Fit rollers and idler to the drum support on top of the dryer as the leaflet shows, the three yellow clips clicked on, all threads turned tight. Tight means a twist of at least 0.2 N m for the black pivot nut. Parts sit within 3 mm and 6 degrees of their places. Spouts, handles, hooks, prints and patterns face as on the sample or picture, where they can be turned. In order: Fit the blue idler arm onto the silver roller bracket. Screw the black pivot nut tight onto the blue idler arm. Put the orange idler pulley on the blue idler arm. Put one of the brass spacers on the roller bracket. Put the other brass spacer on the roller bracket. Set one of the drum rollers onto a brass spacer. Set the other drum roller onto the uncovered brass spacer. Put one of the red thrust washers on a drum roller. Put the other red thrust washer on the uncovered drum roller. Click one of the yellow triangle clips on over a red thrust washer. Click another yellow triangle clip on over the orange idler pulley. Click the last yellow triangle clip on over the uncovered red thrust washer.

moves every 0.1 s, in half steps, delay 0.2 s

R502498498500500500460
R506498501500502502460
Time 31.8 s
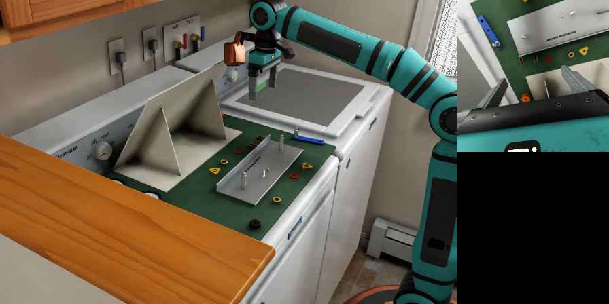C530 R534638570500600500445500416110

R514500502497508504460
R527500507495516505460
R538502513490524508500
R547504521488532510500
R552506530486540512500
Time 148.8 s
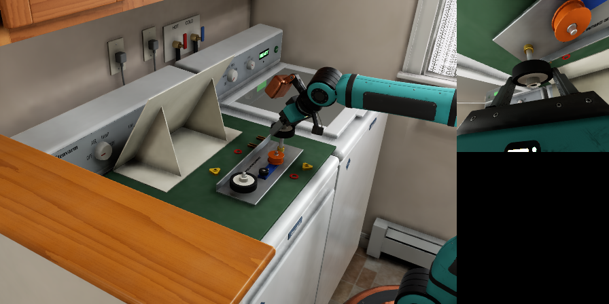C530 R549665564462580546423500437074

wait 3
R500498498
hold
hold
R500500498
R503502496
R503508496
R502512498
R502514498
R500516500
R502516498
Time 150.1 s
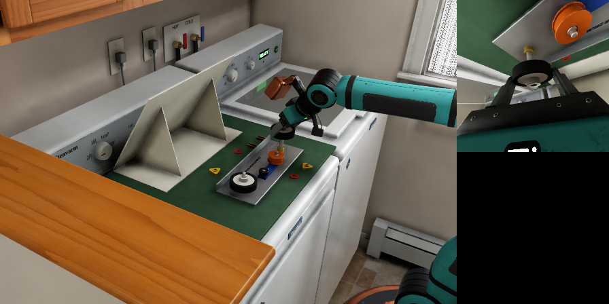C530 R549667564462580546423500437074

R502516498
R502510498
hold
hold
hold
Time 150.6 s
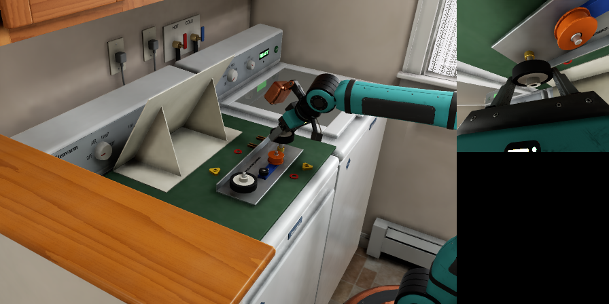C530 R549670564462580546423500437074

hold
R502514498
R502528498
R502540498
R500540498
R502528498
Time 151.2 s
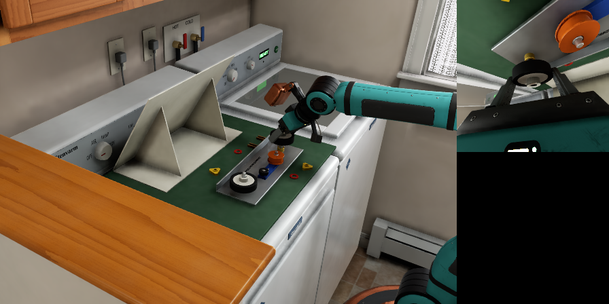C530 R549672564462580546423500437074

hold
R502504498
hold
hold
R502498500500500500513
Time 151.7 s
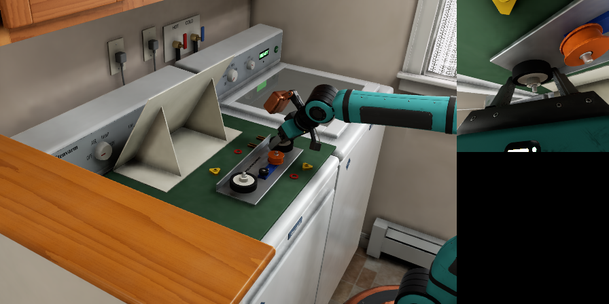C530 R549678564462580546423500437074

hold
hold
hold
R500490498
R500476498
R492462499
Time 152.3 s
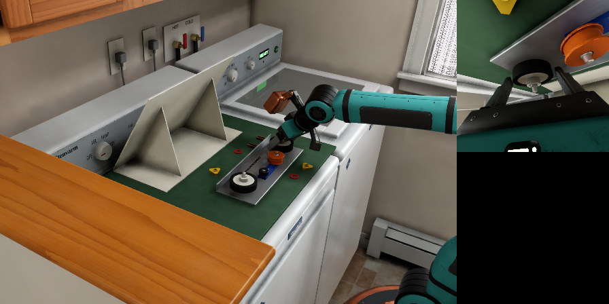C530 R549678564462580546423500437087

R480450500
R455454500498500498460
R427468501498500498460
R398482500496500497463
R378496499
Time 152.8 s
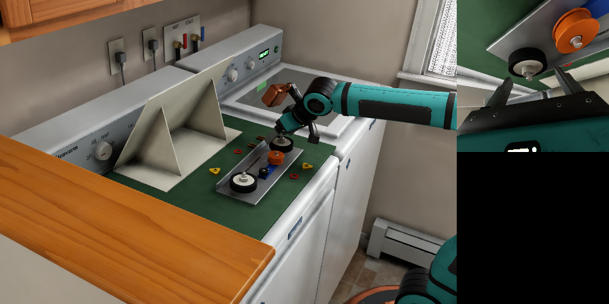C530 R547671564462580546423500437081

R373502495496500497500
R381508495
R403514495
R434524496498500500500
R462526497
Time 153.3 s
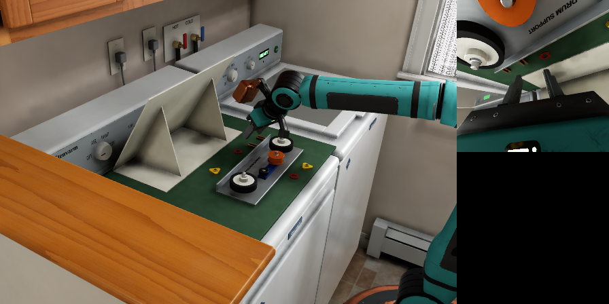C530 R524670564464582545422500437044

hold
hold
hold
hold
hold
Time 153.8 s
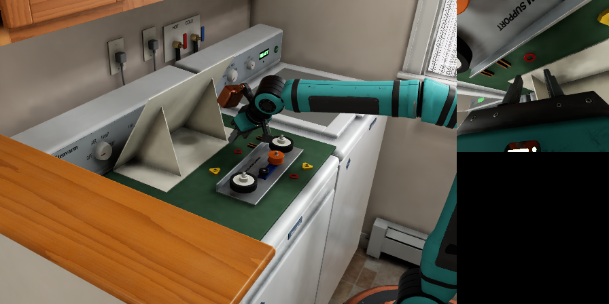C530 R516674564465583544422500437044

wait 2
R502518498
R502536498
R502550498
R502552498
R504538499
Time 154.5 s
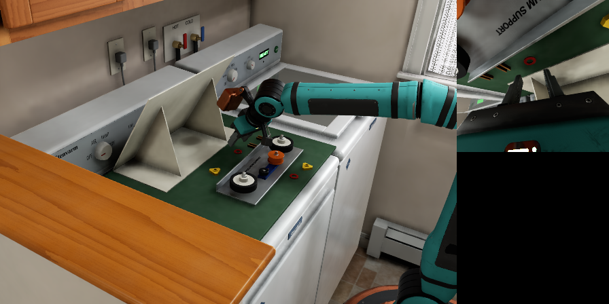C530 R515678564464582544422500437044

hold
hold
R502500500
hold
R500498500500500500460
R500498500500500500460
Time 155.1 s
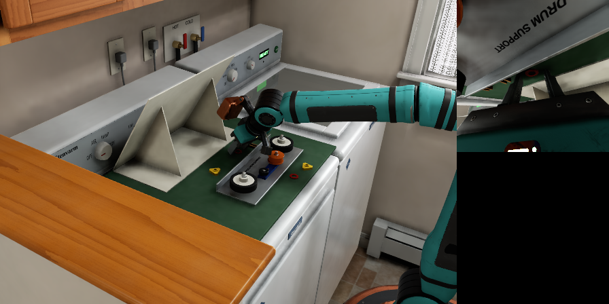C530 R516684564464582544422500437044

R500498500500500500465
hold
hold
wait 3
R504478499
R510458500500498500500
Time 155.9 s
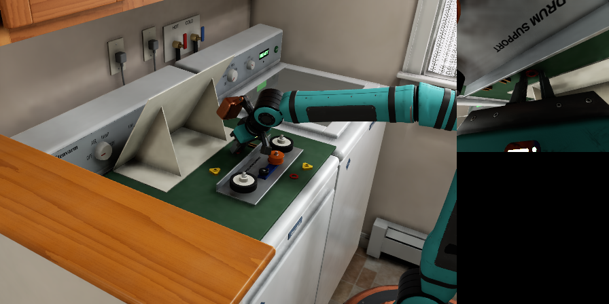C530 R516684564464583544422500437024

R537434498500492500500
R569424500500486500500
R602424500500478500500
R624430500500472500500
R635440498500470500500
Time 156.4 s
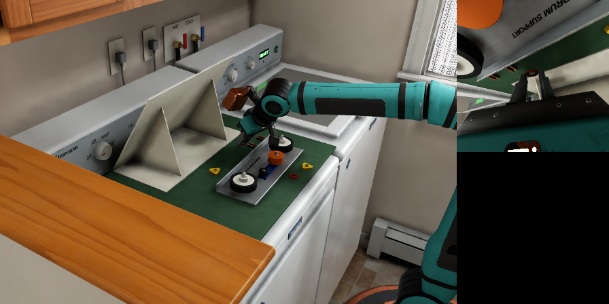C530 R521675564463583542425500433024

R633450497500470500500
R608472497500476500500
R578496498500482500500
R545510500
hold
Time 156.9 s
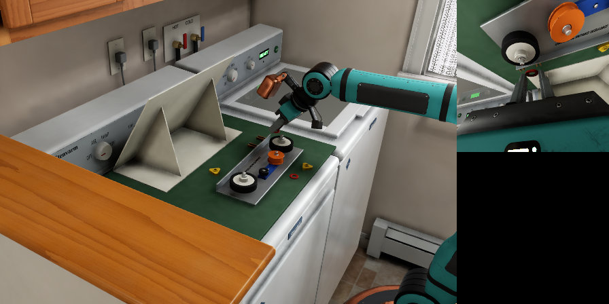C530 R545665564455582534439500421024

hold
hold
hold
hold
hold
hold
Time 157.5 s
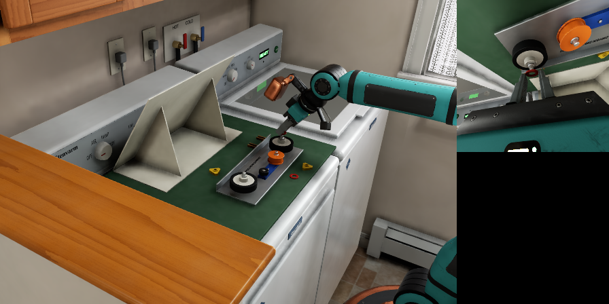C530 R549666564454583533442500419024

R502502498
R502506498
R502512498
R502514498
R500516498
R500516498
R500516498
